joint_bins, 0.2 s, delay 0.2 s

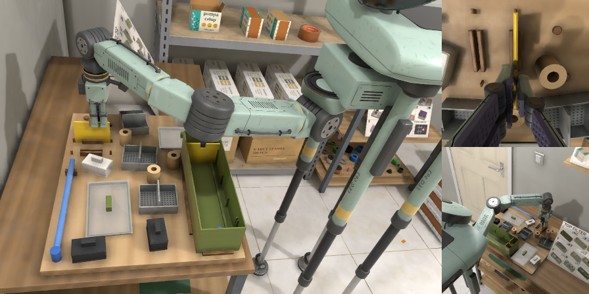R joints -24 103 90 75 -102 -93 -51, 814 -146 103, 0 -1 -100, -1 -100 1, 3. Torso joints 605. Base. Camera 730 754 779, -24 -74 -63, -97 18 16

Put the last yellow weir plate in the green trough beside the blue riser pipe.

129 130 125 126 127 124 129 0 128 128 128 128
